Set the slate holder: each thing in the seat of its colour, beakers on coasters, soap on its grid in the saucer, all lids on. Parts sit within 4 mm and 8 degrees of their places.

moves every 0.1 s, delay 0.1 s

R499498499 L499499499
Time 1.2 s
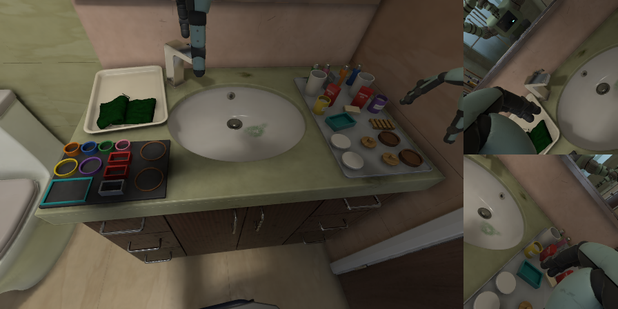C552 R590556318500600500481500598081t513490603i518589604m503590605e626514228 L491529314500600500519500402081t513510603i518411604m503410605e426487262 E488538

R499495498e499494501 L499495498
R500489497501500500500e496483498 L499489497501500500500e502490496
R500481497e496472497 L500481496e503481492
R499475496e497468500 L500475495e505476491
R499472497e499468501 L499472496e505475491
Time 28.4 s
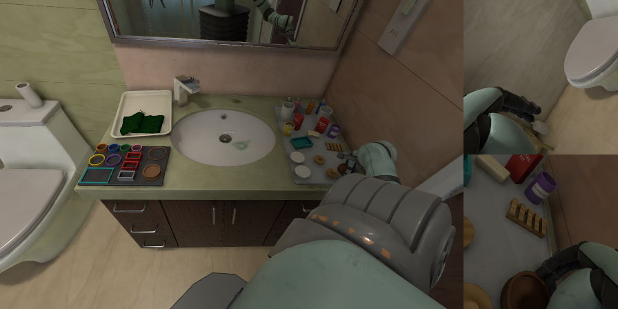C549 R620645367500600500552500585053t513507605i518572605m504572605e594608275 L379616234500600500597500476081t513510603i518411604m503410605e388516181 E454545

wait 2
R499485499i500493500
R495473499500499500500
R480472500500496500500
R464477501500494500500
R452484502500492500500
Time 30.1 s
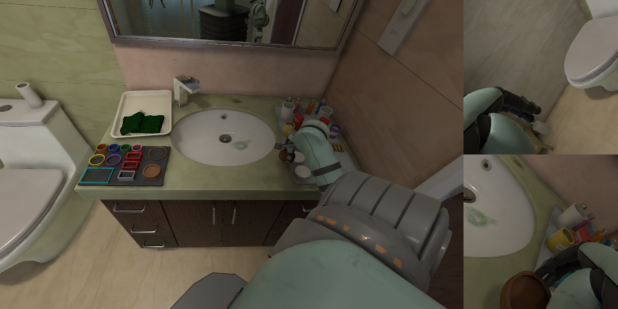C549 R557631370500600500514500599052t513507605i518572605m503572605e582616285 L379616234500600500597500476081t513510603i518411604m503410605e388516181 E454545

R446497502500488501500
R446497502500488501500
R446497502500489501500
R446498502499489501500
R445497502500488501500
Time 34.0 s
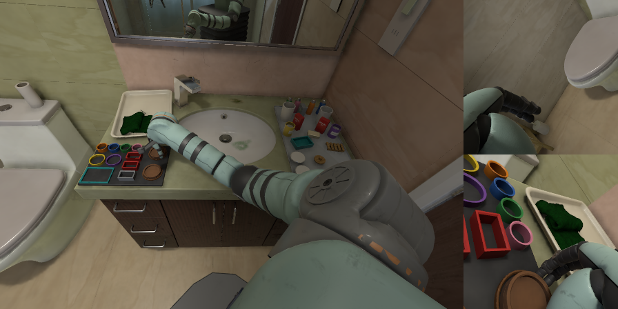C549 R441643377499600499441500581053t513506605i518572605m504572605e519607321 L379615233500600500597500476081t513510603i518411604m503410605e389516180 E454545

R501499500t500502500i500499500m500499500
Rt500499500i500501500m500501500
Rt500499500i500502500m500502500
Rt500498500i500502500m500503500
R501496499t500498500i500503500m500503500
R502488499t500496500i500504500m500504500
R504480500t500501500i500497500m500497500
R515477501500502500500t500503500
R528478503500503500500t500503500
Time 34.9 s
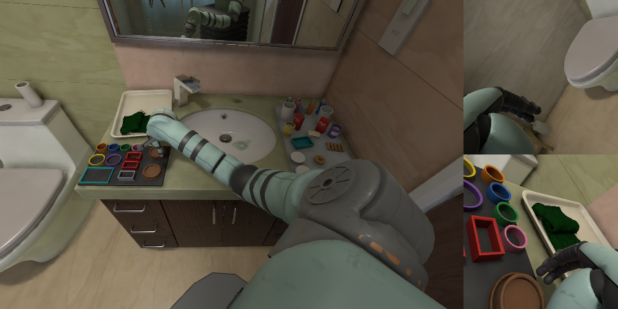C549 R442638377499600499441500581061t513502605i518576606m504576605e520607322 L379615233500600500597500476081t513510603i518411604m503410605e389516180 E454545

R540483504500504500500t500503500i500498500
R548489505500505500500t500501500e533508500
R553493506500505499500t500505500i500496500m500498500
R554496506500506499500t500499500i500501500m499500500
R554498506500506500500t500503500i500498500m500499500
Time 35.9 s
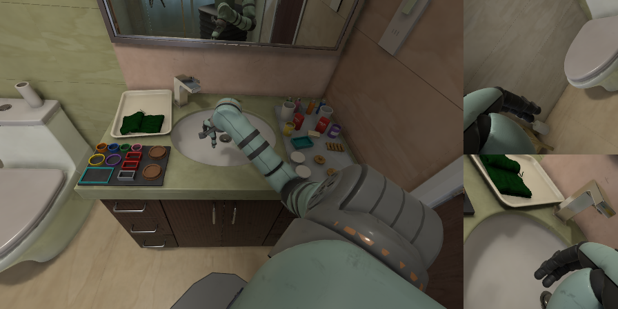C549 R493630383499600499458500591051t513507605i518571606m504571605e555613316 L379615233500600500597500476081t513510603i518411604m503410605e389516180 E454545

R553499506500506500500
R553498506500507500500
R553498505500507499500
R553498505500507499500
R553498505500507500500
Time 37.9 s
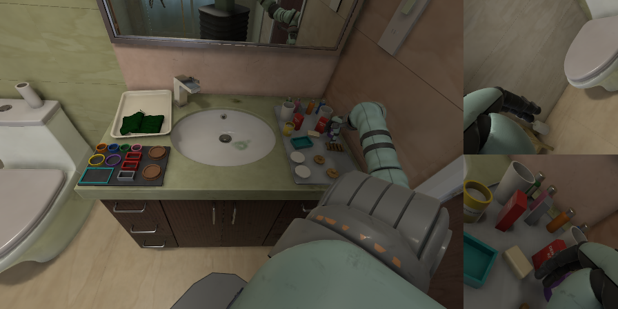C549 R609631397499600499506501600052t513507605i518571606m504572605e597595302 L379615234500600500597500476081t513510603i518411604m503410605e388516180 E454545

R523515502500503499500
R511516500500502499500
R503510499
R500502499
hold
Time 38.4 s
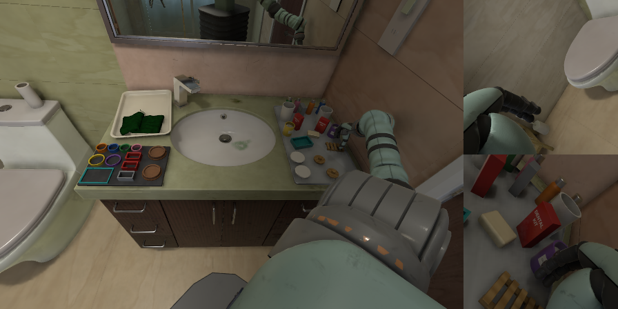C549 R620639398500600500510500599052t513507605i518571606m504572605e596594306 L379615234500600500597500476081t513510603i518411604m503410605e388516180 E454545

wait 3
R499497499
hold
hold
R500498498
hold
R500499499
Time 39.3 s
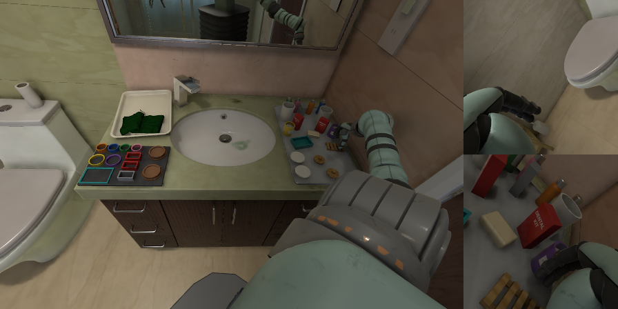C549 R620639398500600500510500599052t513507605i518571606m504572605e596594306 L379615234500600500597500476081t513510603i518411604m503410605e388516180 E454545

R500504498
R500510497
R500511497
R500510498t500501500i500498500m500497500
R500505499t500507500i500492500m500492500
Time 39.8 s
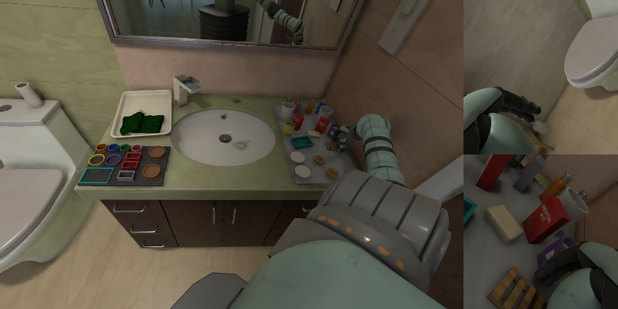C549 R620643397500600500510500599052t513507605i518571606m504572605e595596306 L379615234500600500597500476081t513510603i518411604m503410605e388516180 E454545

R500501499t500510500i500489500m500489500
Rt500510500i500495500m500495500
Rt500503500i500495500m500495500
R500499498t500502499i500497499m500499499
Rt500506499i500493499m500497499
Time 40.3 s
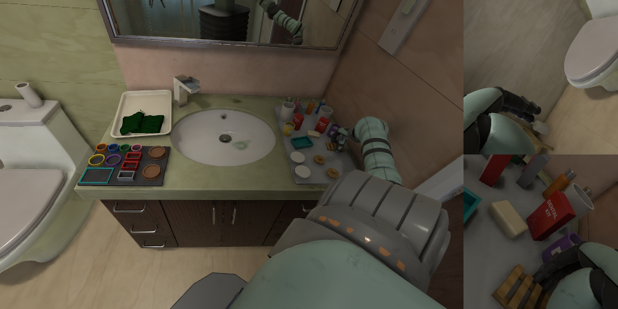C549 R620645397500600500510500599038t513513605i518564606m504564606e594596306 L379615234500600500597500476081t513510603i518411604m503410605e388516180 E454545

Rt500508498
Rt501509498m500497499
Rt501509499i499494499
hold
R500496499m500497500
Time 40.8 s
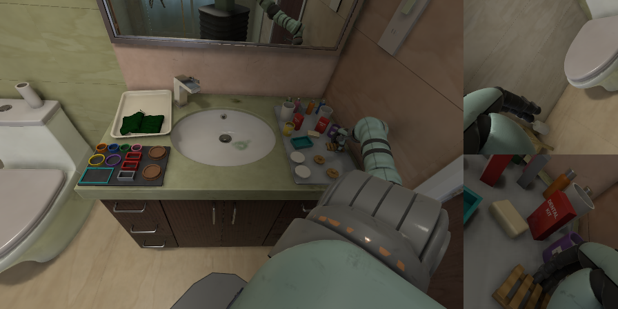C549 R620646397500600500510500599036t513513604i518562605m504562605e594596306 L379615234500600500597500476081t513510603i518411604m503410605e388516180 E454545

R498486499500499500500
R493475500500497500500
R480473501501494500500e502501497
R467476502501490500500
R463478502500488500500
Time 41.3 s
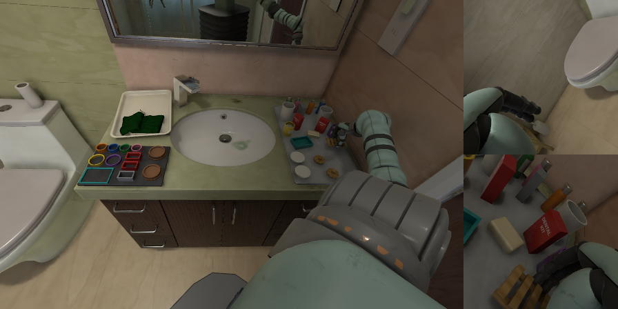C549 R615638398500600500505500600036t513513605i518562605m504562605e595596304 L379615234500600500597500476081t513510603i518411604m503410605e388516180 E454545

R463479502500487501500
R461484502500486501500
R459492503500486500500
R462503503500488501500
R468512502500491501500
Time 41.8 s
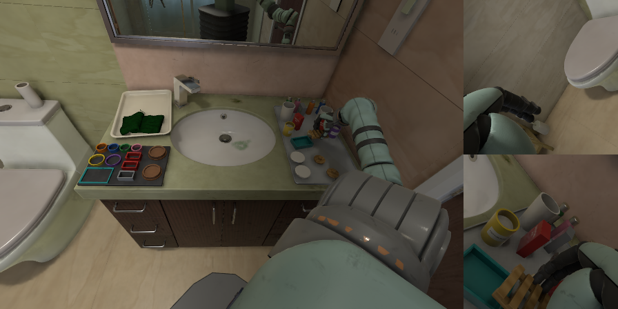C549 R594630400501600500481500598036t513513605i518562605m504562605e595596305 L379615234500600500597500476081t513510603i518411604m503410605e388516180 E454545

R479516500500494500500
R490516500500497500500
R498510499500498501500
R500502499
hold
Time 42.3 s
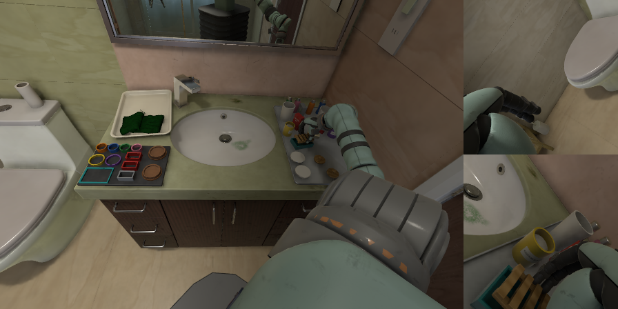C549 R584638400500600500471500596036t513513605i518562605m504562605e591600306 L379615233500600500597500476081t513510603i518411604m503410605e388516180 E454545

hold
R500501499501500499500
R500504500
R500504500t499509499i500494499m500497499
R500503499t499506499i500495499m500498499
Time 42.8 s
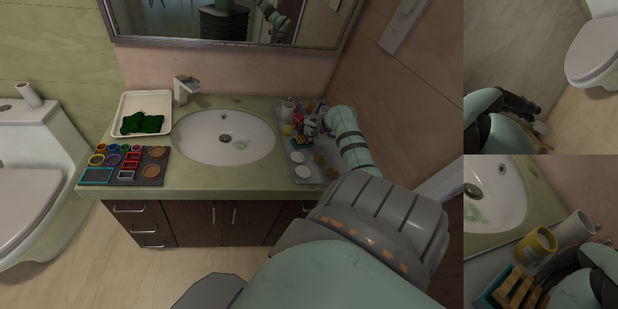C549 R584639401500600501471499596036t513513605i518562605m504562605e590600306 L379615234500600500597500476081t513510603i518411604m503410605e388516180 E454545

R501502498t500502500i500498500m500499500
Rt501499500i500501500m500501500
R500499499t501499500i500502500m500502500
Rt501498500i500502500m500502500
R500498499t500498500i500503500m500503500
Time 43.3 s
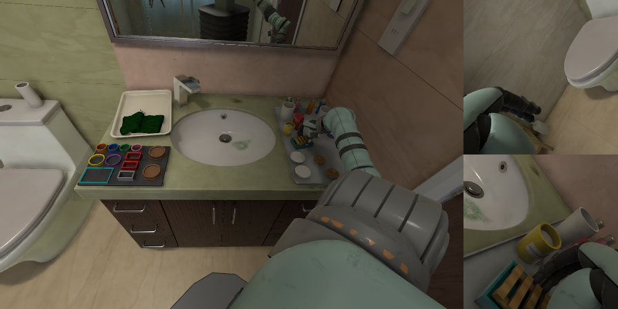C549 R584641401500600501471499596039t513512605i518563605m503563605e589601306 L379615233500600500597500476081t513510603i518411604m503410605e388516180 E454545

Rt500496500i500506500m500506500
Rt500498500i500505500m500505500
hold
hold
hold
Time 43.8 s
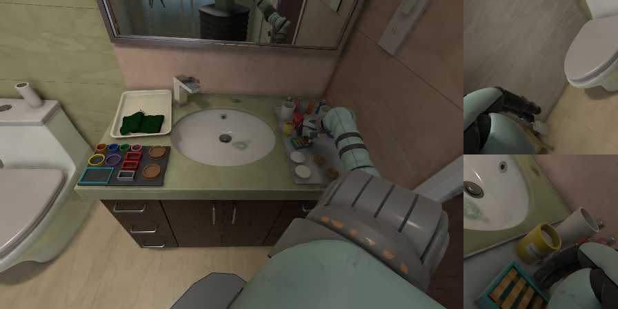C549 R584641401500600501471499596048t513509605i518569605m503569605e589601306 L379615233500600500597500476081t513510603i518411604m503410605e388516180 E454545

R500494499t500495500i500505500m500505500
R500491499t500493500i500507500m500507500
R501493498500501500500
R501497498
R500503499
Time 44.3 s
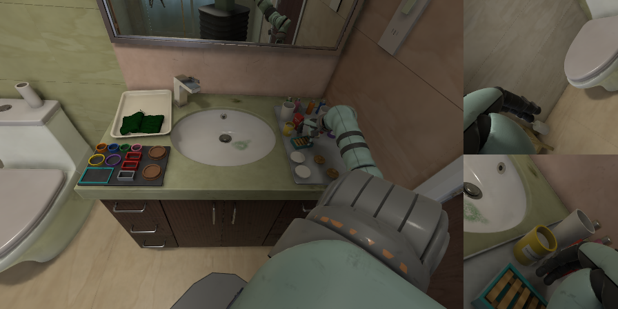C549 R585639401501600501471500596060t513503605i518576605m503576605e590600306 L379615233500600500597500476081t513510603i518411604m503410605e388516180 E454545

R500507499499501501500
R500509499
R500509498500500500500t500503500i500498500m500497500
R501506498t500508500i500492500m500492500
Rt500501500i500499500m500499500
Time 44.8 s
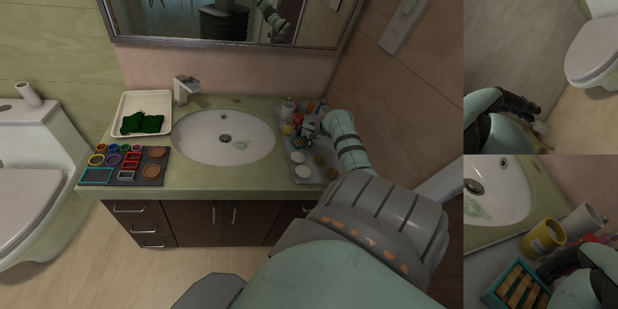C549 R584644400500600500472500596059t513503605i518575605m503575605e589601306 L379615233500600500597500476081t513510603i518411604m503410605e388516180 E454545

R500499499t500506500i500497500m500498500
Rt500503500i500497500m500496500
hold
Rt500499500i500496500m500495500
Rt500504500i500499500m500500499
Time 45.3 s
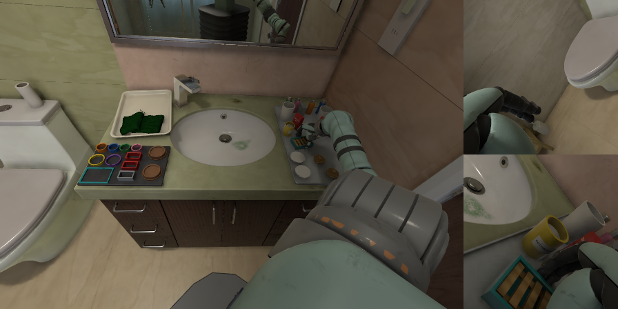C549 R584644401500600500472500596050t513508605i518570606m503570606e589602306 L379615233500600500597500476081t513510603i518411604m503410605e388516180 E454545

Rt500511499i500496499m500499499
Rt501517498i500494499m500498499
Rt501514499i500493500m500496500
R500496499t501514498i500490499m500493499e497502501
R500486499
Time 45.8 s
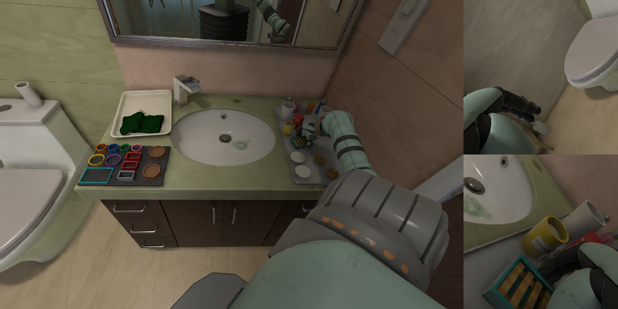C549 R585644400500600500472500596048t513510604i518570605m503571605e589602306 L379615233500600500597500476081t513510603i518411604m503410605e388516180 E454545

R499474499
R493466496
R485464493500501500500
R471472490
R459483487500502500500
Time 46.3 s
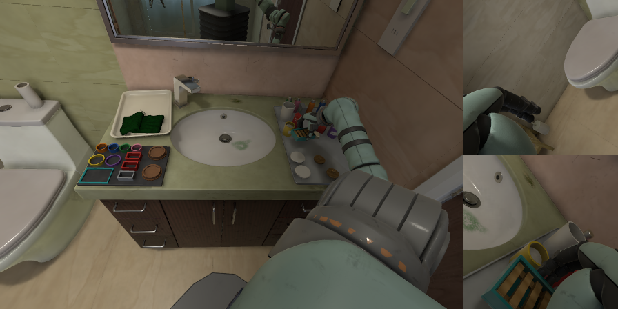C549 R579630399500600500473500596047t513509604i518569605m503569605e592599306 L379615233500600500597500476081t513510603i518411604m503410605e388516180 E454545

R453493485500502500500e491512496
R452500485500502501500
R454505485500502501500
R457508486500502501500
R463508488
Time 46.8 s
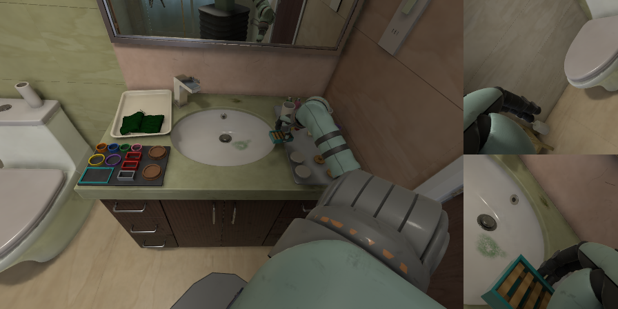C549 R555629391500600500477500597047t513509604i518569605m503569605e588604303 L379615233500600500597500476081t513510603i518411604m503410605e388516180 E454545

R471506490
R483503494500500500500
R495500497
hold
hold
